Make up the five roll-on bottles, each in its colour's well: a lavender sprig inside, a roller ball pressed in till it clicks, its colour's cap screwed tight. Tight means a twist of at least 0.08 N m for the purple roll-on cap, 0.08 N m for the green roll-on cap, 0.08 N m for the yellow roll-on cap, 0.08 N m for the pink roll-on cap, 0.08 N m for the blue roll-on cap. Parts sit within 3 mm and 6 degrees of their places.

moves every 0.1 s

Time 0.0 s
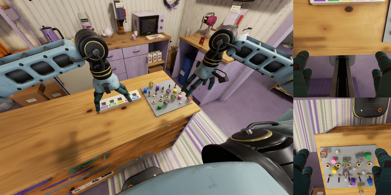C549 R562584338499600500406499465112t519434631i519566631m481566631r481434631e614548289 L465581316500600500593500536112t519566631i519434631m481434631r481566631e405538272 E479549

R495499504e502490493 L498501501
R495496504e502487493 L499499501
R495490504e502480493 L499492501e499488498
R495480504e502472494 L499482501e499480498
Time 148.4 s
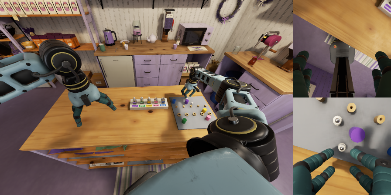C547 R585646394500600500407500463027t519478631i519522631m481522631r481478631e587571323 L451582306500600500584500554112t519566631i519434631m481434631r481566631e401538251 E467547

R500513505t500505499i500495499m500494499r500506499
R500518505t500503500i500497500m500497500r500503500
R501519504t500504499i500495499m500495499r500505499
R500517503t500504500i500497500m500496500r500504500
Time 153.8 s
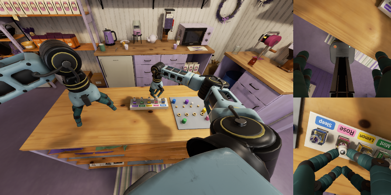C547 R518634382500600500407500463010t519488630i519515630m481505631r481493631e572573330 L451582306500600500584500554112t519566631i519434631m481434631r481566631e402538251 E467547

R500506502t500499500i500501500m500501500r500499500
Rt500497500i500503500m500503500r500497500
Rt500495500i500505500m500505500r500495500
Rt500492500i500508500m500513500r500489500
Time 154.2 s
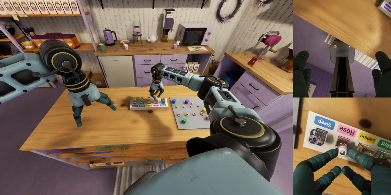C547 R518635382500600500407500463016t519485630i519518631m481508631r481490631e572573330 L451582306500600500584500554112t519566631i519434631m481434631r481566631e402538251 E467547

Rt500495500i500504500m500512500
Ri500500501
Ri500498500
Rt500500501
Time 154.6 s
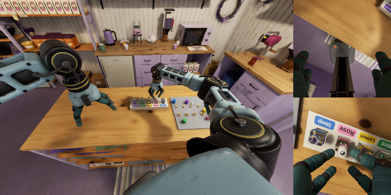C547 R518635382500600500407500463024t519480631i519520631m481520631r481481631e572573330 L451582306500600500584500554112t519566631i519434631m481434631r481566631e402538251 E467547

Rr500499500
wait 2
R501492502
R503482502500501500500t500498500i500502500m500502500r500498500
R516476502500507500500
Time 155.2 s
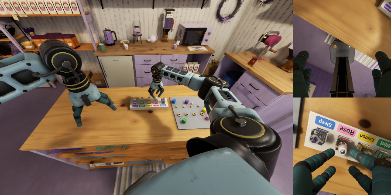C547 R518633382500600500407500463024t519480631i519520631m481520631r481480631e572573330 L451582306500600500584500554112t519566631i519434631m481434631r481566631e402538251 E467547

R531478501500514500500
R547486501500519500500
R558495501500523500500
R564502501499524500500
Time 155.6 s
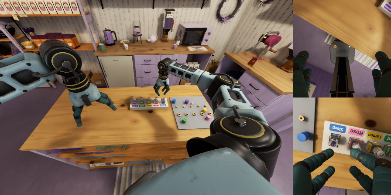C547 R530627382500600500402500479028t519478631i519522631m481522631r481478631e581569327 L451582306500600500584500554112t519566631i519434631m481434631r481566631e402538251 E467547

R566506501499525500500
R566508501499525500500
R566510501500525500500
R566512501500525500500
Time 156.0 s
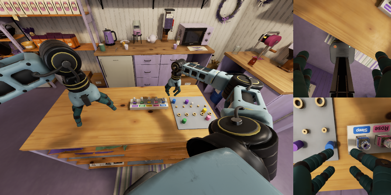C547 R551629382499600500400499506028t519478631i519522631m481522631r481478631e592564320 L451582306500600500584500554112t519566631i519434631m481434631r481566631e402538251 E467547

R566514501500525500500
R566515501499526499500
R565516502499526499500
R564518502500525499500
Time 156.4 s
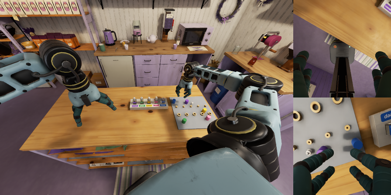C547 R571633382500600500406500533028t519478631i519522631m481522631r481478631e598560315 L451582306500600500584500554112t519566631i519434631m481434631r481566631e401538251 E467547

R563521502500525500500
R561524501500525500500
R556527501500525500500
R544527501500525499500
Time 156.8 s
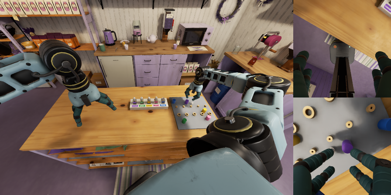C547 R590639382499600500418499557028t519478631i519522631m481522631r481478631e600559312 L451582306500600500584500554112t519566631i519434631m481434631r481566631e401538251 E467547

R530526502500524499500
R517519502500518499500
hold
hold
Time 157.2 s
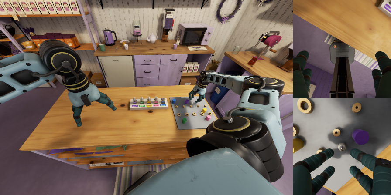C547 R597645381500600500432500574028t519478631i519522631m481522631r481478631e600561313 L451582306500600500584500554112t519566631i519434631m481434631r481566631e401538251 E467547

hold
hold
R500508503t500501500m500499500r500501500
R500513503t500505498i500494498m500494498r500506498
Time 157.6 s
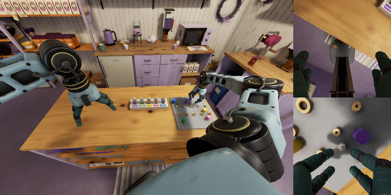C547 R597646382500600500433500574027t519478631i519522631m481521631r481479631e599562313 L451582306500600500584500554112t519566631i519434631m481434631r481566631e401538251 E467547

R500518503t500503500i500497500m500498500r500503500
R501518503t500503499i500496499m500495499r500505499
R500516502t500503501i500498501m500497501r500503501
R501513502t500504500i500497500m500496500r500504500
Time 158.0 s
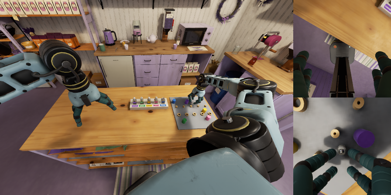C547 R597651382500600500433500574018t519483631i519517631m481516631r481484631e598564314 L451582306500600500584500554112t519566631i519434631m481434631r481566631e401538251 E467547

Rt500504501i500497501m500496501r500504501
Rt500505500i500496500m500495500r500505500
Rt500505500i500496500m500495500r500505500
Rt500501500i500501500m500495500r500505500
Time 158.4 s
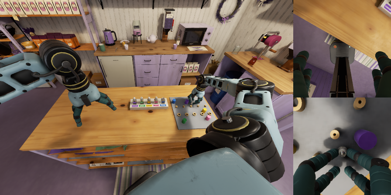C547 R597652382500600500433500574012t519487632i519515631m481511631r481489631e598565315 L451582306500600500584500554112t519566631i519434631m481434631r481566631e401538251 E467547

Rm500495500r500505500
Rm500495500r500505500
Rt500502500i500499500r500503500
Rt500505498i500494498m500496498r500504498
Rt500507497i500490497m500493496r500507496
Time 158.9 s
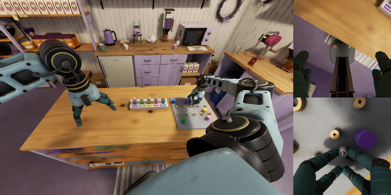C547 R597652382500600500433500574012t519488631i519516631m481507631r481493631e598565315 L451582306500600500584500554112t519566631i519434631m481434631r481566631e401538251 E467547

hold
Rt500506498i500490497m500493497r500507497
hold
hold
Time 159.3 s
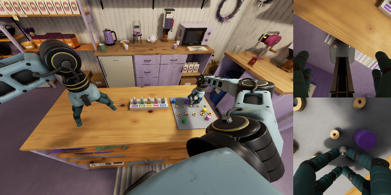C547 R597652382500600500433500574010t519489631i519515631m481506630r481494630e598565315 L451582306500600500584500554112t519566631i519434631m481434631r481566631e401538251 E467547

R501493502
R499482502500499500500
R491469503500495500500
R479462503500491500500
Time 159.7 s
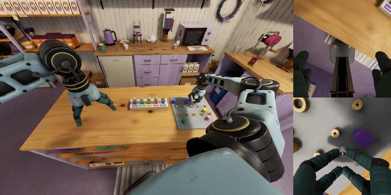C547 R597647382500600500432500573010t519489631i519515631m481506630r481494630e599562313 L451582306500600500584500554112t519566631i519434631m481434631r481566631e401538251 E467547

R462464503500485500500
R448470503500480500500
R438478503500477500500
R433483503500476500500
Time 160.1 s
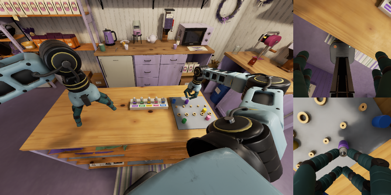C547 R583637382500600501420500560010t519489631i519515631m481506630r481494630e600559313 L451582306500600500584500554112t519566631i519434631m481434631r481566631e401538251 E467547

R431486504500476500500
R430488503499476500500
R429490504499476500500e479511519
R429492503499476500500
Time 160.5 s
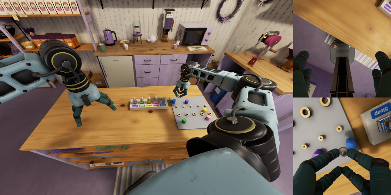C547 R561632383501600500407500537010t519489631i519515631m481506630r481494630e595563317 L451582306500600500584500554112t519566631i519434631m481434631r481566631e402538251 E467547

R430494503500476501500
R434496503500476501500
R445501503500476501500
R458505503500477500500
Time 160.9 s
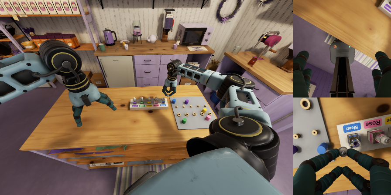C547 R542630383500600500401500515010t519489631i519515631m481506630r481494630e586567324 L451582306500600500584500554112t519566631i519434631m481434631r481566631e402538251 E467547

R474506502500483500500
hold
hold
hold
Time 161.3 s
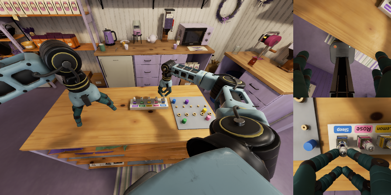C547 R534631383500600500400500497010t519489631i519515631m481506630r481494630e582569326 L451582306500600500584500554112t519566631i519434631m481434631r481566631e402538251 E467547

hold
hold
R501508502
R503514502500499501500
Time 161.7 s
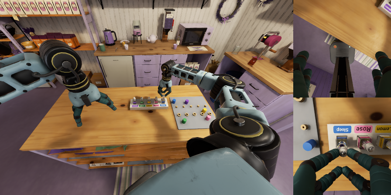C547 R534632383500600500400500497010t519489631i519515631m481506630r481494630e582569326 L451582306500600500584500554112t519566631i519434631m481434631r481566631e402538251 E467547

R503517502
R502515502t500504499i500492498m500495498r500505498
R501510502499500500500t500501499i500497499m500498499r500502499
Rt500499500i500501500m500501500r500499500
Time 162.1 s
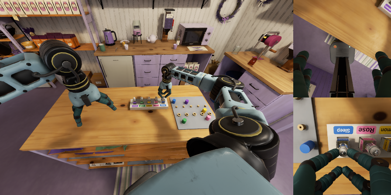C547 R534635383499600500400499496011t519488631i519516631m481507631r481493631e582570326 L451582306500600500584500554112t519566631i519434631m481434631r481566631e402538251 E467547

Rt500497500i500503500m500503500r500497500
R501503502500500500500t500495500i500505500m500505500r500495500
Rt500491500i500509500m500512500r500489500
Rt500494500i500504500r500489501
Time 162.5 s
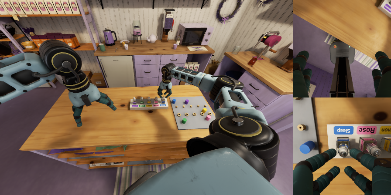C547 R534636383500600500400500496025t519481631i519522631m481514631r481486631e582570326 L451582306500600500584500554112t519566631i519434631m481434631r481566631e402538251 E467547

R500502502t500497500i500499500r500492500
Rr500496500
hold
hold
R500494502
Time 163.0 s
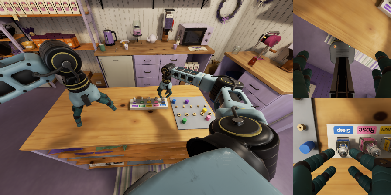C547 R534636383500600500400500496024t519480631i519520631m481519631r481480631e582570326 L451582306500600500584500554112t519566631i519434631m481434631r481566631e402538251 E467547

R500486502
R500483502
R500486502500499500500t500505500i500494500m500496500r500505500
R499493501500495500500
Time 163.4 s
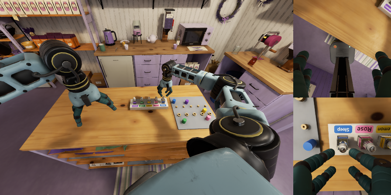C547 R534631383500600500400500496022t519481631i519519631m481519631r481481631e583569326 L451582306500600500584500554112t519566631i519434631m481434631r481566631e402538251 E467547

R497499501500491500500t500505500i500494500m500496500r500505500
R496502501500487500500t500505500i500494500m500496500r500505500
R496504501499486499500t500505500i500494500m500496500r500505500
R497504501499489499500t500505500i500494500m500496500r500505500
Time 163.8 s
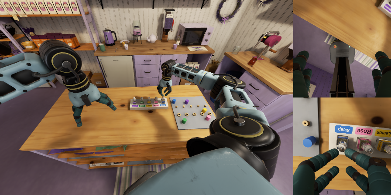C547 R533630383500600500401500485007t519488631i519511631m481514631r481487631e582569326 L451582306500600500584500554112t519566631i519434631m481434631r481566631e402538251 E467547

R498505502t500505500i500494500m500496500r500505500
R500506502500497500500t500505500i500495500m500496500r500505500
R500509502t500505500m500496500r500505500
R501512502m500496500r500504500
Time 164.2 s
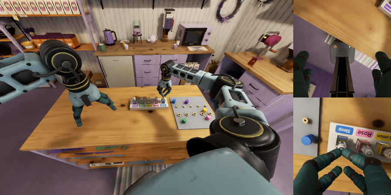C547 R533631383500600500402500479000t519493632i519507632m481509631r481493631e582570326 L451582306500600500584500554112t519566631i519434631m481434631r481566631e402538251 E467547

R500515502m500496500r500503500
R500517502i500497499m500495500
R500519502t500507497i500489495m500492497r500509496
R500520502m500493496
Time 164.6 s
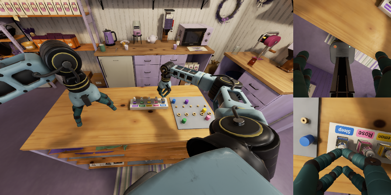C547 R533633384500600500402500479000t519493632i519506632m481507631r481494632e581570328 L451582307500600500584500554112t519566631i519434631m481434631r481566631e402538252 E467547

hold
hold
hold
hold
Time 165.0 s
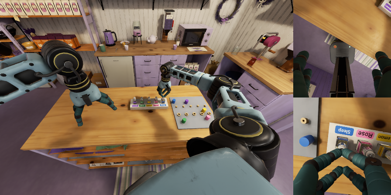C547 R533633385500600499402500479000t519493631i519506631m481507631r481495631e580571329 L451582307500600500584500554112t519566631i519434631m481434631r481566631e402538253 E467547

hold
R501511503t500506498i500491497m500494498r500506497
R501505503t500500499i500498498m500500499r500499498
R501497503t500494500i500506500m500506500r500492500
R499490502t500501500i500499500m500496500r500501500
